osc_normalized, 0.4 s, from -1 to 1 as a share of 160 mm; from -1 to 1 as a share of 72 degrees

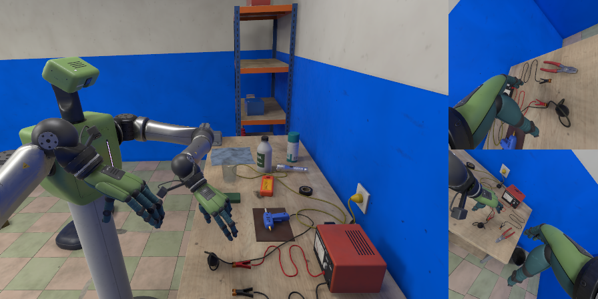R 554 -230 1233, 0 0 -100, 88 47 0, 96, tips 15 -12 123, 21 106 124, 4 106 125, -13 107 122, -28 104 102. L 632 8 1052, 20 18 -96, -92 38 -12, 96, tips 15 12 123, 23 -106 124, 6 -106 125, -10 -40 66, -22 -39 59. Camera 959 -542 1583, -44 81 -39, 88 46 -4

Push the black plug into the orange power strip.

[0.000, 0.000, 0.000, 0.000, 0.000, 0.000, -1.00, 0.000, 0.000, 0.000, 0.000, 0.000, 0.000, 0.000, 0.000, 0.000, 0.000, 0.000, 0.000, 0.000, 0.000, 0.000, -0.106, -0.200, -0.078, -0.034, 0.083, 0.193, -1.00, 0.000, 0.000, 0.000, 0.000, 0.000, 0.000, 0.000, 0.000, 0.000, 0.000, 0.000, 0.000, 0.000, 0.000, 0.000]
